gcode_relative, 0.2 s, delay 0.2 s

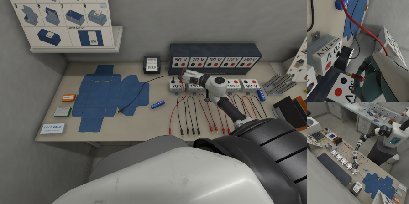R 485 -377 139, 91 -21 -37, 22 97 0, 0, tips 18 34 106, 19 54 109, 7 45 63, -10 43 56, -22 42 51. Base. Head -20 60. Camera 54 -28 714, 46 -17 -87, -34 -94 0

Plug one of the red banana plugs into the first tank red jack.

G4 P0
